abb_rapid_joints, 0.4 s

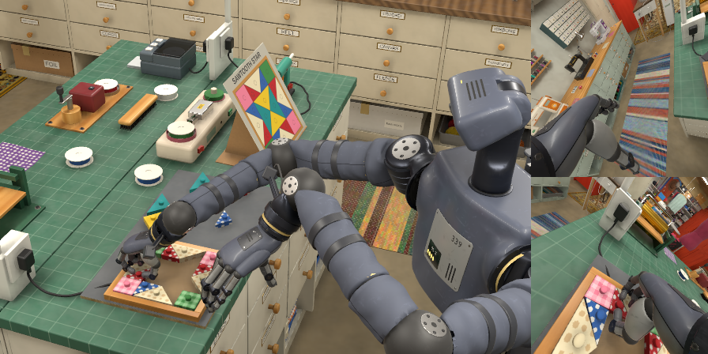R joints 63 53 -69 80 38 -74 75, 642 -429 885, 1 -2 -100, 73 -68 3, 9, tips 18 30 106, 18 63 108, 7 45 63, -10 43 56, -22 41 51. L joints 106 17 -78 97 70 -98 76, 536 -7 1171, 0 0 -100, -100 0 0, 96, tips 15 12 123, 21 -106 124, 4 -106 125, -13 -107 122, -28 -104 102. Torso joints 693. Camera 851 926 2064, -30 -78 -56, -94 35 1
T_ROB_R: MoveAbsJ [63.4,52.9,-69.4,80.1,37.6,-73.8,74.7], vmax, fine, tool0;
T_ROB_R: g_MoveTo 9.3;
T_ROB_R: Set_thumb [18.1,29.8,105.7];
T_ROB_R: Set_index [18.2,63.5,107.7];
T_ROB_R: Set_middle [6.7,44.6,62.9];
T_ROB_R: Set_ring [-9.8,43.1,55.6];
T_ROB_R: Set_little [-21.7,41.5,51.0];
T_ROB_L: MoveAbsJ [105.5,17.0,-77.8,96.6,70.1,-97.6,76.1], vmax, fine, tool0;
T_ROB_L: g_MoveTo 96.0;
T_ROB_L: Set_thumb [15.1,12.0,123.1];
T_ROB_L: Set_index [21.1,-105.7,124.2];
T_ROB_L: Set_middle [4.0,-106.2,125.3];
T_ROB_L: Set_ring [-12.5,-106.9,121.6];
T_ROB_L: Set_little [-28.1,-104.4,102.2];
Set_torso [692.7];

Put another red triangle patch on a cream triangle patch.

T_ROB_R: MoveAbsJ [64.6,54.3,-68.4,82.1,38.8,-75.9,73.5], vmax, fine, tool0;
T_ROB_R: g_MoveTo 11.5;
T_ROB_R: Set_thumb [18.1,28.3,105.9];
T_ROB_R: Set_index [18.1,66.6,107.7];
T_ROB_R: Set_middle [6.7,43.6,67.4];
T_ROB_R: Set_ring [-9.8,41.1,58.1];
T_ROB_R: Set_little [-21.2,39.5,53.0];
